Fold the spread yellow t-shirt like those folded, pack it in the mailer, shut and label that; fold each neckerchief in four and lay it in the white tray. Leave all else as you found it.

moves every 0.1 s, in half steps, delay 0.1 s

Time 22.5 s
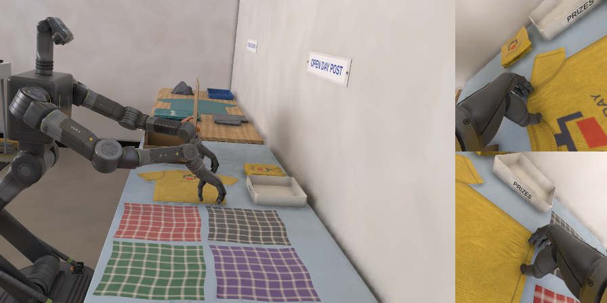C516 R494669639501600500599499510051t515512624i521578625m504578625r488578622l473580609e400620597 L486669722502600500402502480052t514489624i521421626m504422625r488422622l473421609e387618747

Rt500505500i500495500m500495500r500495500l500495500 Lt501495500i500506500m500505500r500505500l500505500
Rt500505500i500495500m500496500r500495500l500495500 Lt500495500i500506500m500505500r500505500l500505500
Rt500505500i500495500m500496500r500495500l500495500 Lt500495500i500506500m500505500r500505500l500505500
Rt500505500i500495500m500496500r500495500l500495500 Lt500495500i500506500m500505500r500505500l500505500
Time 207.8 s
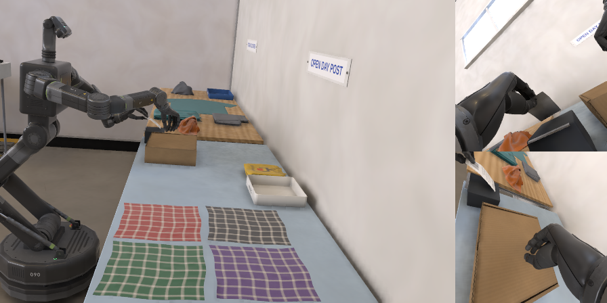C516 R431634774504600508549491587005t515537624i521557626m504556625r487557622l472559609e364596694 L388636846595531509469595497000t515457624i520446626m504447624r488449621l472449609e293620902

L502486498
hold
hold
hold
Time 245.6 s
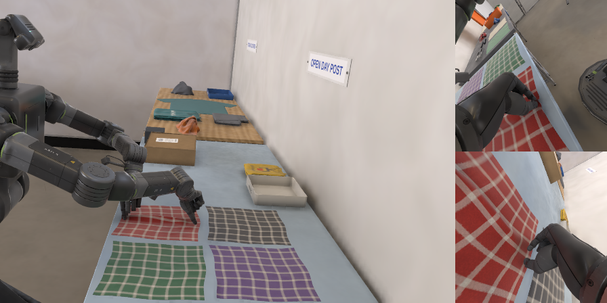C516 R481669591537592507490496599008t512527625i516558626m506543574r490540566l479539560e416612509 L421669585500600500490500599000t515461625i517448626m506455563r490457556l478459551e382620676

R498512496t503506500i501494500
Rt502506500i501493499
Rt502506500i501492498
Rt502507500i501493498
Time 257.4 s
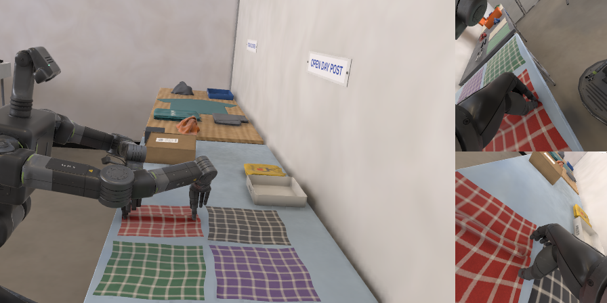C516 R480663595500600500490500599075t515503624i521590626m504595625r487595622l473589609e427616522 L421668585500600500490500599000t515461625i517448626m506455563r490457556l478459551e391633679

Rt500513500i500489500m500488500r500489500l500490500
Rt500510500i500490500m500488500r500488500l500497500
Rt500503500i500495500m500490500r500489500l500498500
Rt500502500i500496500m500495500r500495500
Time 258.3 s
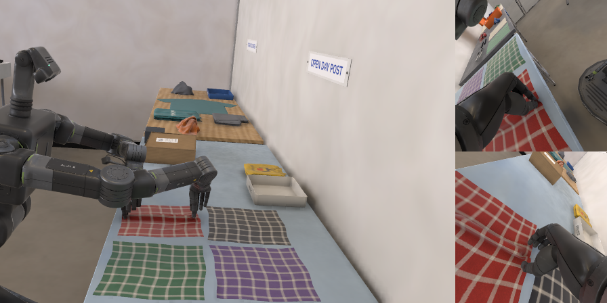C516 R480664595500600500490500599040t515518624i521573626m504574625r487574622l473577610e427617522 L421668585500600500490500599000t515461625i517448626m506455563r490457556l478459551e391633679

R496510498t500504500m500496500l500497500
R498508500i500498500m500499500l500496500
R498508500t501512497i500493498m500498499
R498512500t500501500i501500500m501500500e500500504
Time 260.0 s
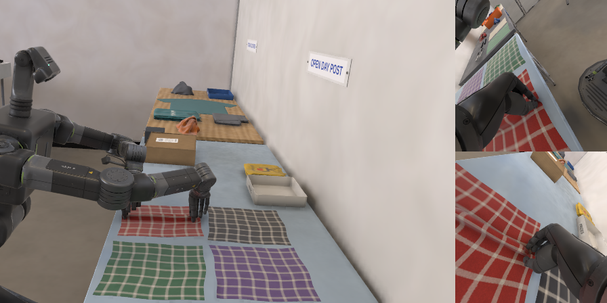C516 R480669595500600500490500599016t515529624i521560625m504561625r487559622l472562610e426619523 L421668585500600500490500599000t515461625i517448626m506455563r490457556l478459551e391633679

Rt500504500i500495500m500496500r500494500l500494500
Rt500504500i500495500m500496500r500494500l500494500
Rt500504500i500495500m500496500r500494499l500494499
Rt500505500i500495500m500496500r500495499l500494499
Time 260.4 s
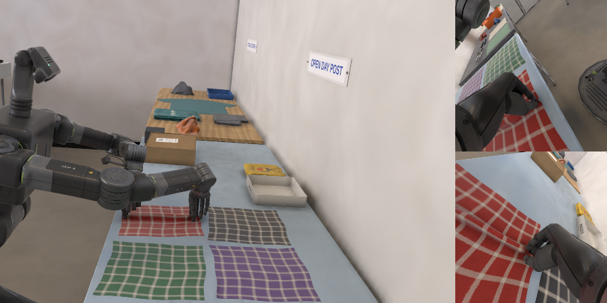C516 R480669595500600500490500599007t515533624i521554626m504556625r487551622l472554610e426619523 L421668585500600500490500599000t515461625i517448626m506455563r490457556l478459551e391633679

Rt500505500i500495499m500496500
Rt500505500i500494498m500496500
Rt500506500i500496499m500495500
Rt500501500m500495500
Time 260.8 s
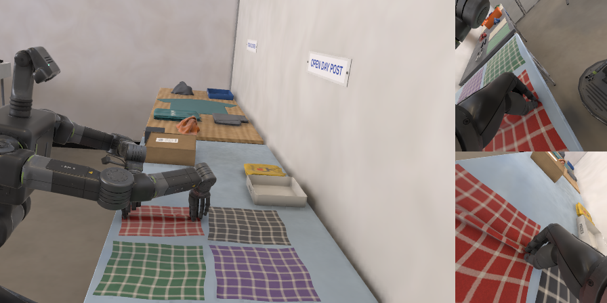C516 R480669595500600500490500599001t515536625i521551626m504552625r487547621l472549609e426619523 L421668585500600500490500599000t515461625i517448626m506455563r490457556l478459551e391633679

Rt500506498i500497499m500498499
Rt502521493i499489496m501495497
Rt504533486i498483493m501492496
Rt505540480i497480490m501490494
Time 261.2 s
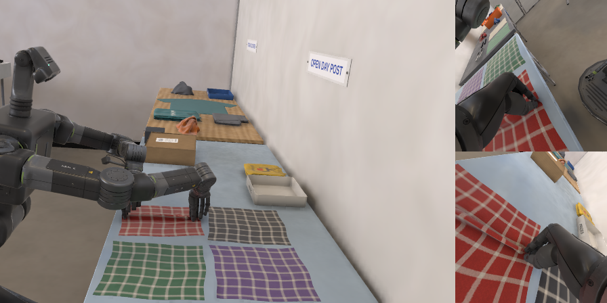C516 R480669595500600500490500599000t515536625i522550625m504551626r487547621l472549609e426619523 L421668585500600500490500599000t515461625i517448626m506455563r490457556l478459551e391633679

Rm501489494
hold
hold
hold
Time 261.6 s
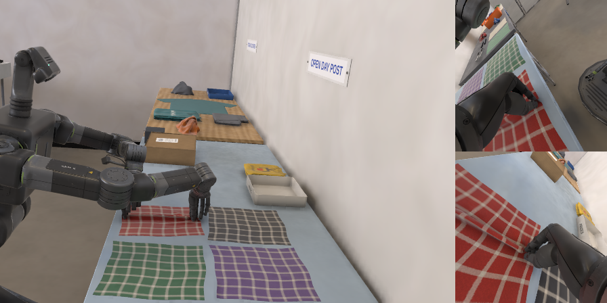C516 R480669595500600500490500599000t516537625i521551626m506551626r487547621l472549609e426619523 L421668585500600500490500599000t515461625i517448626m506455563r490457556l478459551e391633679

hold
R496504498 L498496498
R496492496 L498486498
R499478494 L498474498
R501456492 L498458498
R501440490 L496446496
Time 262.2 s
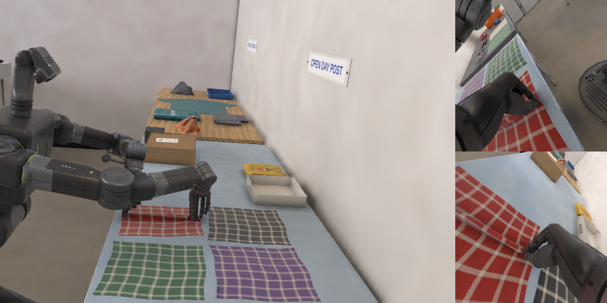C516 R480667595499600500490500599000t516537625i521551626m506552626r487547621l472549609e427618522 L421665585500600500490500599000t515461625i517448626m506455563r490457556l478459551e391633679

R499434486 L497440494
R500434484 L499440494
R500436482 L499442492
R500436482 L499440488
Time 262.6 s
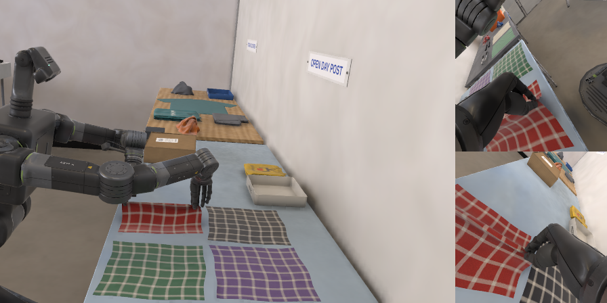C516 R481654592500600500490500599000t516537625i522551626m506552626r487547621l472549609e427613520 L421654584500600500490500599000t515461625i517448626m506455563r490457556l478459551e394627678

R498438478e501464488 L500440484
R500438476 L500440480
R501440470 L500438476
R501442472 L500440476
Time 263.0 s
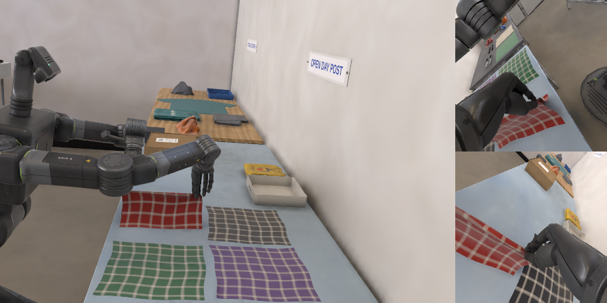C516 R481642588500600500490500599000t516537625i522551626m506552626r487547621l472549609e428606517 L421642581500600500490500599000t515461625i517448626m506455563r490457556l478459551e398621675

R500454476 L500452480
R500466482 L500466484
R497482490 L497482492
hold
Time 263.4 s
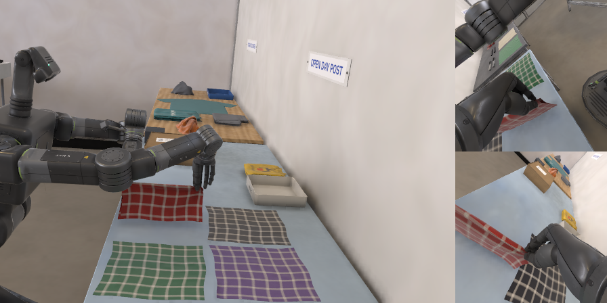C516 R482634583500600500490500599000t516537625i522551626m506552626r487547621l472549609e427602515 L422634577500600500490500599000t515461625i517448626m506455563r490457556l478459551e402616670

L498498500
hold
R498498500
hold
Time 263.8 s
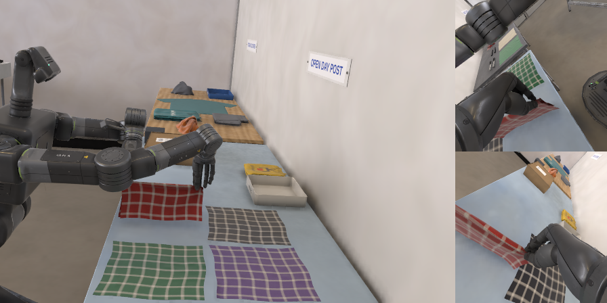C516 R482634583500600500490500599000t516537625i522551626m506552626r487547621l472549609e427601514 L422633577500600500490500599000t515461625i517448626m506455563r490457556l478459551e403615670

hold
hold
hold
hold
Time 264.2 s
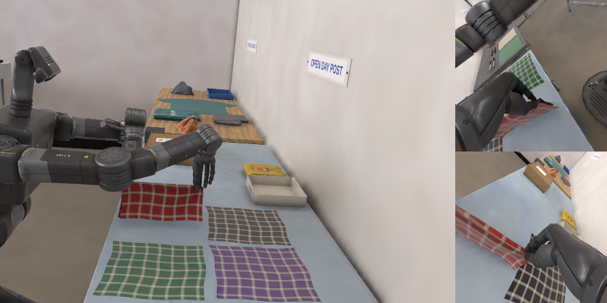C516 R482634583499600500490500599000t516537625i522551626m506552626r487547621l472549609e427601515 L422633577500600500490500599000t515461625i517448626m506455563r490457556l478459551e403616670

hold
hold
hold
hold
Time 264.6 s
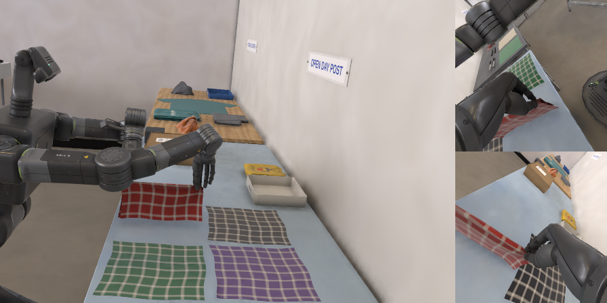C516 R482634583499600500490500599000t516537625i522551626m506552626r487547621l472549609e427601515 L422634577500600500490500599000t515461625i517448626m506455563r490457556l478459551e403616670

hold
R495508506500500498500 L495506508498500500500
R492516515498500498500 L492516515496500500500
R491528525496500496500 L491528527492500499500
R491532533496500496500 L491534533490500499500
R490538537497500494500 L492538539488500499500
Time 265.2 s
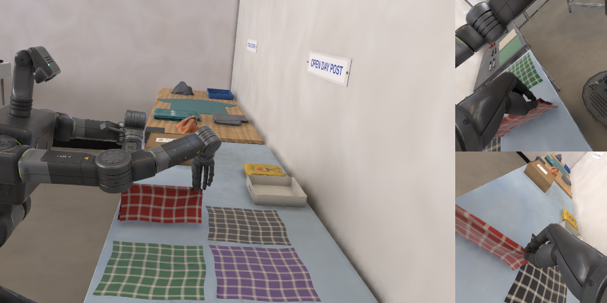C516 R481637586501600499490501599000t516537625i522551626m506552626r487547621l472549609e428603515 L421637580500600497490503599000t515461625i517448626m506455563r490457556l478459551e400619673

R492536537497500494500 L492536539488500499500
R492536539497500494500e503508528 L494536540488500499500
R494534538497500494500 L494534540488500499500e449524545
R494534540497498494500 L496536540488500499500
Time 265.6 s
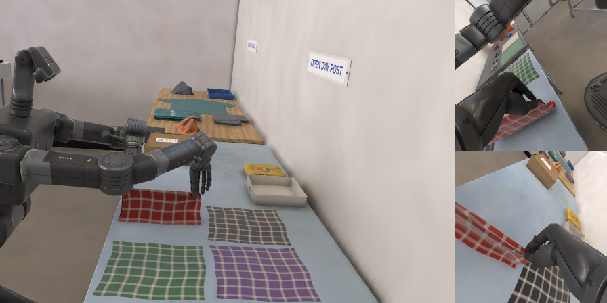C516 R480645593505600496490504599000t516537625i522551626m506552626r487547621l472549609e428606519 L420644588501599489490511599000t515461625i517448626m506455563r490457556l478459551e390626683

R494534538497498494500 L496536540490500499500
R494534538497500494500 L494536540490500499500
R494534536495500493500 L494536540488500499500
R492534537495500493500 L494536538488500499500
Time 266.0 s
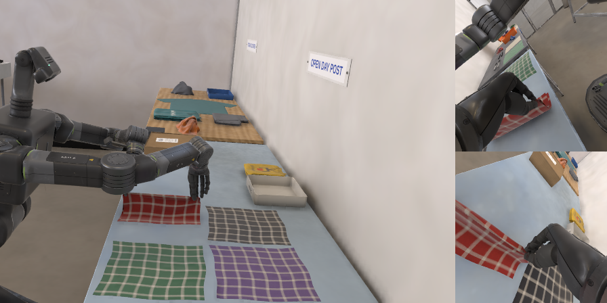C516 R479652601509599494490507599000t516537625i522551626m506552626r487547621l472549609e427608525 L419652596502598481490519598000t515461625i517448626m506455563r490457556l478459551e379631691

R494534540497500494500 L496536540488500499500
R494534538498500496500 L496536540492500499500
R494534538498500496500 L496534538494500499500
R494534538498500496500 L494534538494500499500
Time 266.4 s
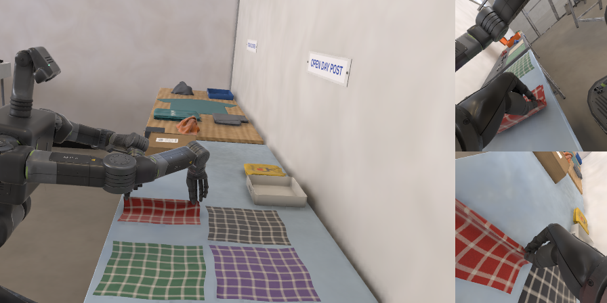C516 R478659609512599491490510599000t516537625i522551626m506552626r487547621l472549609e426611533 L418659604503596473490527596000t515461625i517447626m506455563r490457556l478459551e368634697

R494532538498500496500 L494532538494500499500
R495524530 L495526532
R496516520 L496518522498500500500
R497506508500500498500
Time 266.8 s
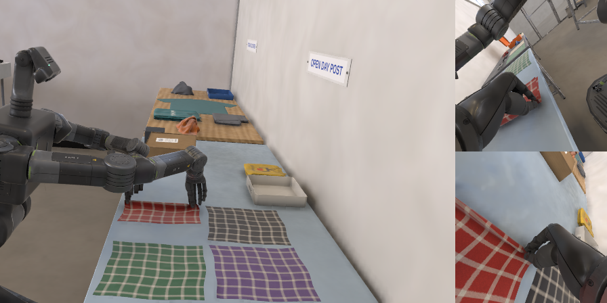C516 R477666617514598490490512599000t516537625i522551626m506552626r487547621l472549609e424614541 L417666611503595470490530595000t515461625i517447626m506455563r490457556l478459551e360635700

hold
R498498498 L498498498
hold
hold
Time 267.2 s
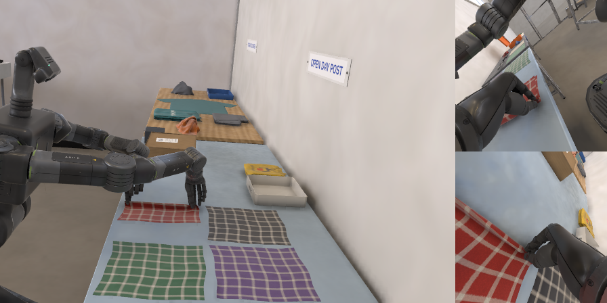C516 R477667618515598490490512599000t516537625i522551626m506552626r487547621l472549609e423614543 L417667612503595469490531595000t515461625i517447626m506455563r490457556l478459551e359635700

Rt504534483i498482492m499491495r500501501l500502501 Lt505467483i507533481m500500501r500500501l500500501
Rt502518492i499496498m499500498r500508501l499507501 Lt503484492i503516492m500501505r500501504l501502502
Rt500498498i500508499m498510499r499516500l499513501 Lt501504498i499495499m500502508r500502508l501502505
Rt500491500i500509499m498513500r500513500l501516500 Lt500511500i498488500m500500506r500501505l501502507
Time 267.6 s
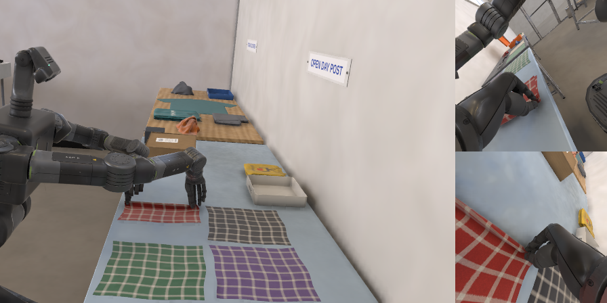C516 R477667618515598490490512599000t515539624i521553626m505554625r487552622l471554610e423614543 L417667613503595469490531595000t516461624i518447626m506456566r490458558l479460552e358635700

Rt499487501i500514499m499512500r501509499l501511499 Lt499512501i496486500m500500506
Rt500491501i500510500m500506500r501505500l501506499 Li498490500m500500502r500500502l500500503
Rt500497500i500504500m500501500 Lt500503500i499497500m500500502
Lm500500501r500500502l500500501
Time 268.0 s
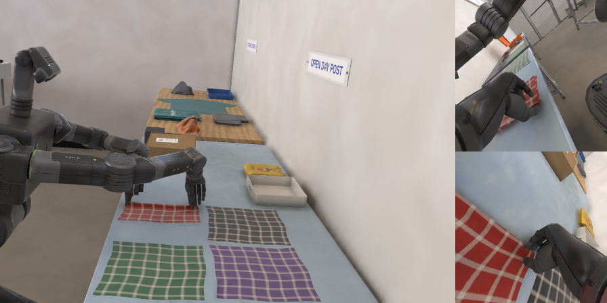C516 R477667618515598490490512599023t515528624i521566625m504566625r488565621l472567609e423614543 L417667613503595469490531595012t515473625i515434625m506456573r490459564l479461559e358635700

Lt500499500r500500502
Lm500500501
Lr500501501
Li500501500
R498498500502500500500 L498498500504500500500
R498498504508500501500 L500500504510500501500
R497500512514500501500 L499500510516500502500
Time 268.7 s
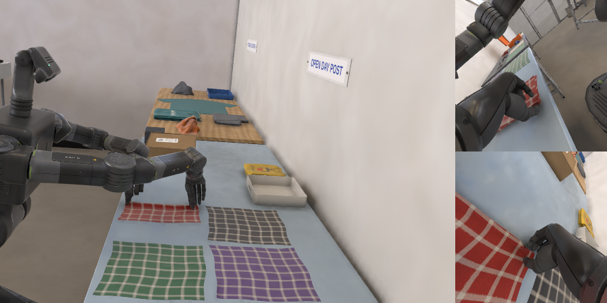C516 R477667619515598490490511599023t515528624i521565625m504566625r488566622l472568609e423614543 L417667613503596471490529595011t515472625i515435626m506457574r490460566l479461559e359634700

R496500518520500502500 L498500518524500502500
R493500525524500502500e498512496 L496498524528500503500
R495498528524500502500e498508498 L495496528528500501500
R495494530524500502500e496510502 L495494530526500501500
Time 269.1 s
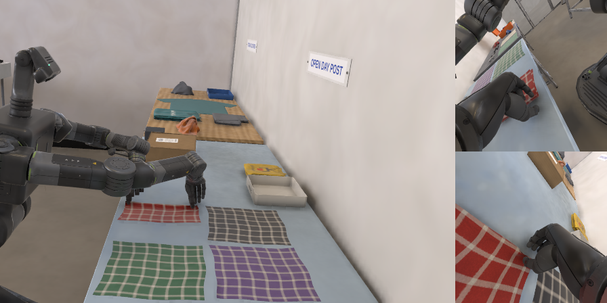C516 R477668624513599504490497599023t515528624i521565625m504566625r488566622l472568609e423617542 L417668618501599486490514599011t515472625i515435626m506456574r490460566l479461559e361632701

R495494528524500502500e496514500 L495492530522500502500
R496486520520504500500e501506490 L498484524516498502500
R495480508510508499500e506498479 L500480516508494501500
R492468497504510500500e509488473 L505470511502492500500
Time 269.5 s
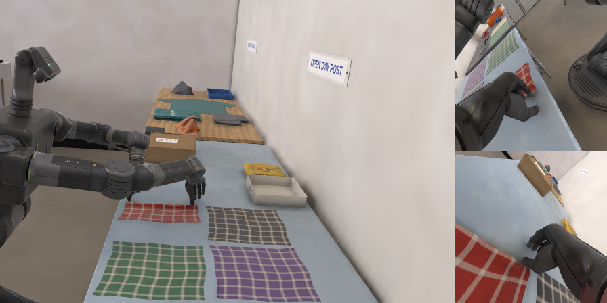C516 R476666629512598518492483598023t515528624i521565625m504566625r488566622l472568609e423619541 L416666624500600500489500599011t515472625i515435626m506456574r490460566l479461559e362628701

R489462493500512500500 L507462507500490500500
R489458491500510500500 L508458503500492500500
R489466491500508500500 L506466501500494500500
R493476493 L504476498500496500500
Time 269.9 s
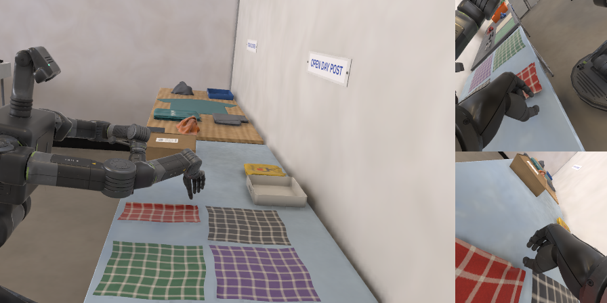C516 R475659628513598517499483599023t515528624i521565625m504566625r488566622l472568609e425615534 L418659625500600500483500599011t515472625i515435626m506456574r490460566l479461559e362626702

hold
hold
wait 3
R498496496
L498498496
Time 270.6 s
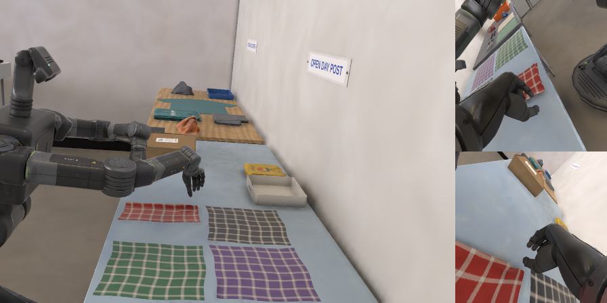C516 R474658628513598517500483599023t515528624i521565625m504566625r488566622l472568609e426614532 L418657625500600500482500598011t515472625i515435626m506456574r490460566l479461559e363625702

hold
R498496498
hold
hold
Lt500501500i500498500m500500501
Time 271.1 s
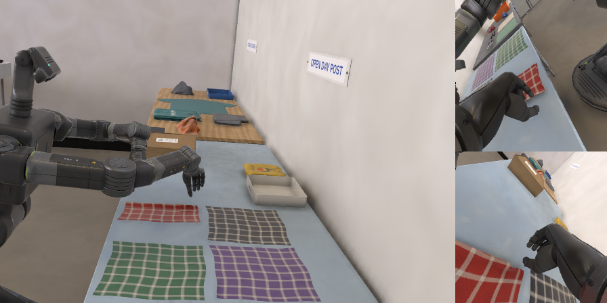C516 R474657628513598517500483599023t515528624i521565625m504566625r488566622l472568609e426613532 L418657625500600500482500598011t515472625i515435626m506456574r490460566l479461559e363625702

Lt500510501i500488502m499499511r500501505l500500501
Lt500524502i501477502m498490532r499499525l501502514
Lt500533499i504469499m497462546r496472550l499490538
Lt500530497i503474497m498441536r496439547l494458546
Li505484497m500450516r498441526l492436526
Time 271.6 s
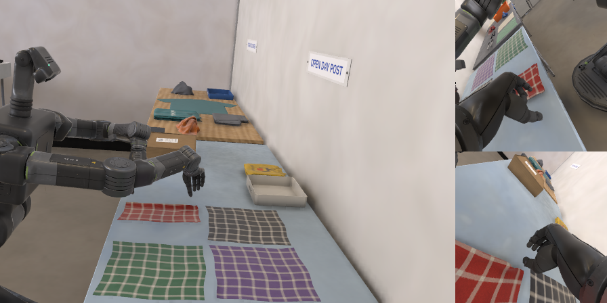C516 R474657628513598517500483599023t515528624i521565625m504566625r488566622l472568609e426613532 L418657625500600500482500598052t515494626i516411627m504444610r489457597l480463579e363625702

Li503493498m501477501r501467504l492449503
Lm500492499r501486498l499477494
Lr500493499l501492496
Lm500497500r500495499
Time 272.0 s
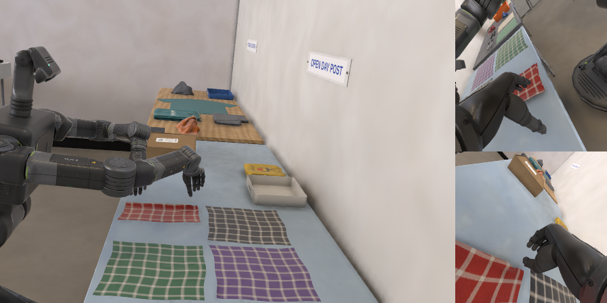C516 R474657628513598517500483599023t515528624i521565625m504566625r488566622l472568609e426613532 L418657625500600500482500598096t515512623i521397625m504396625r487398622l471399604e363625702

R496496496500502500500t500498500i500503500m500503500r500503500l500503500 L500496498t500493501i500501500m500503500r500502500l500501501
R496494483500506502500t500496500i500504500m500504500r500504500l500504500 L504494498500494502500t500487502i500506500m500509500r500509500l500507504
R493490465500512504500t500497500 L510492499498488502500t500484501i500509500m500512500r500512500l500508504
R489488445499518508500 L516488500498480502500t500488500i500508499m500512500r500511500l501508504
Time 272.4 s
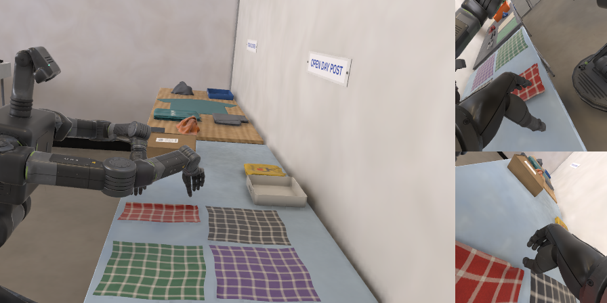C516 R474657627513598517502483599027t515526624i521568625m504568625r488568622l472570609e426613531 L419657625500600500480500598091t515505624i521401626m504398625r487398622l472400605e363625702

R487486430499522510500e506476424 L520486500498474504500t500490500i500509499m500512500r500511500l501508503
R485486426499524512500e502470422 L524486500495472506500t500488500i500510500m500512500r500512500l500510502
R483486430499526514500 L526488501496472504500t500486500i501512500m500512500r500512500l500512501
R480490436499526514500 L526490503496470504500t500489500i501512500m500512500r500512500
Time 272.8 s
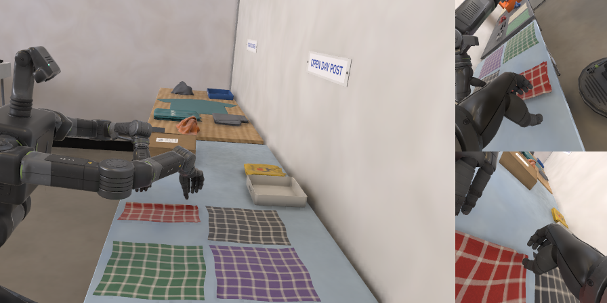C516 R472655615510598514516484597030t515525624i521569625m504570625r488569622l472572609e427609516 L423655625497600497465502594060t515490625i520414625m504415625r487414622l473413610e364624702

R482490442499526514500 L526490503496470504500t500491500i500512500m500512500r500512500l500505498e502492502
R479492448499526512500 L524492502496470504500t500499500i500502500m500501500r500506500l500505499
R479496454499528512500 L524496500496472504500t501487497i500507499m500503499r500505500l500507500
R476498457499528510500 L526498497496472504500t500498500i500503500m500503500r500502500l500502500
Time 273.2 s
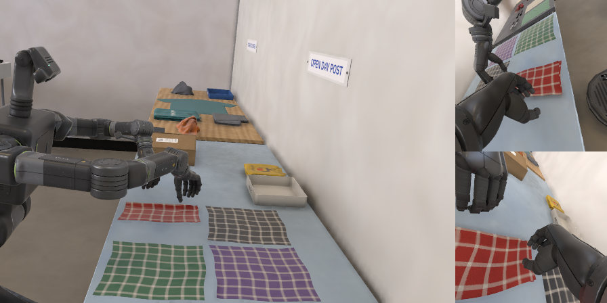C516 R469654603503599512535488593030t515525624i521569625m504570625r488569622l472572609e426604504 L428654626496600493446503584035t515478625i521427626m504427625r487428622l473423609e364623702

R474500459501528508500 L529500493496472504500t501492498i500506499m500504499l500503500
R470500461503528508500e486476458 L529500489496470502500t500504501i500500501m500501500l500501500
R468502463503528508500 L530502485496470502500i500499500m500501500
R467502465503528506500 L530504481496472502500
